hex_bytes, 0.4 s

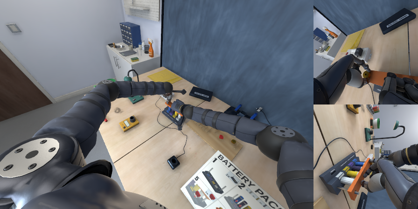R 158 573 515, 39 74 55, -81 -1 58, 2, tips 15 35 124, 16 60 125, 6 44 74, -10 40 66, -21 39 59. L 92 571 598, 0 100 0, -20 0 -98, 5, tips 9 -32 125, 25 -59 125, 7 -45 70, -10 -42 62, -22 -40 56. Base. Head 29 46. Camera 687, 0 71 70, 100 0 0

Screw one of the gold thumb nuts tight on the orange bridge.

800800800800800800F6A800800800800800800800800800800800800800800800800800800800800800F7877789782387276F82C800800800800800800800800800800800800800800
